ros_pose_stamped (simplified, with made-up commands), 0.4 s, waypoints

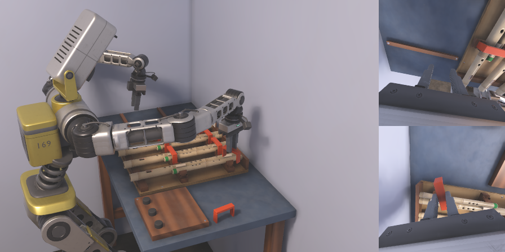R 593 -215 139, 0 0 -100, -95 -30 0, 19. L 398 307 147, -17 2 -98, -10 -100 0, 40. Base. Camera -226 -1457 988, 41 79 -45, 89 -46 0
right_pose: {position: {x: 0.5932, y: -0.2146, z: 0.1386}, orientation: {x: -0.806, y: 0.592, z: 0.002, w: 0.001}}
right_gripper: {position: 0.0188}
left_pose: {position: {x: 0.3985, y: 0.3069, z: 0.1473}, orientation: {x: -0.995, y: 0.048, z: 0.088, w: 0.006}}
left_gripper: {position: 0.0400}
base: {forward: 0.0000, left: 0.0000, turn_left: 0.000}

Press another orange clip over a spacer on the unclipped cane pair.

right_pose: {position: {x: 0.6100, y: -0.1554, z: 0.1247}, orientation: {x: -0.683, y: 0.730, z: 0.000, w: 0.001}}
right_gripper: {position: 0.0095}
left_pose: {position: {x: 0.3982, y: 0.3071, z: 0.1472}, orientation: {x: -0.995, y: 0.048, z: 0.088, w: 0.006}}
